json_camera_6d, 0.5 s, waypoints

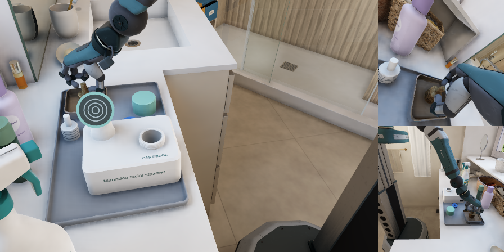R -253 -86 760, -10 73 67, -95 -27 15, 15, tips 17 26 106, 17 68 107, 6 44 69. Base. Camera 1344, 4 -75 -66
{"arm": {"position": [-0.253, -0.086, 0.760], "rotation": [-0.289, 0.626, -0.724, -0.952, -0.271, 0.145], "gripper": 0.015, "thumb": [0.017, 0.026, 0.106], "index": [0.017, 0.068, 0.107], "middle": [0.006, 0.044, 0.069]}, "base": [0.000, 0.000, 0.000]}

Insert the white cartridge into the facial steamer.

{"arm": {"position": [-0.253, -0.098, 0.749], "rotation": [-0.289, 0.626, -0.724, -0.952, -0.271, 0.145], "gripper": 0.014, "thumb": [0.018, 0.027, 0.106], "index": [0.017, 0.067, 0.107], "middle": [0.006, 0.044, 0.073]}, "base": [0.000, 0.000, 0.000]}
